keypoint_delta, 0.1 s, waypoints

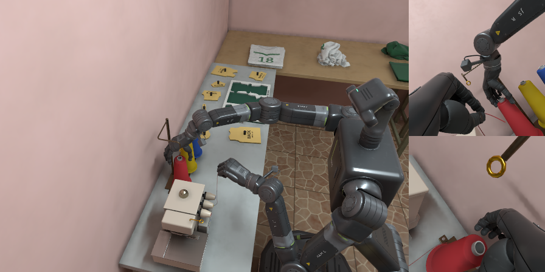R -113 946 895, 0 100 0, -98 0 -18, 73, tips 15 3 124, 21 91 126, 4 91 126, -13 91 121, -27 93 108. L 58 871 769, -60 67 44, 54 74 -39, 0, tips 15 -42 124, 17 -51 125, 6 -45 63, -10 -43 56, -22 -42 51. Base. Camera 1127, 0 67 74, 100 1 0

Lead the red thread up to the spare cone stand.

R529437511473511486467484480t500498500i500501500m500502500r500502500l500502499 L495499498494486514490486503t501490497i501510496m500500500r500500500l501501500 B500500500
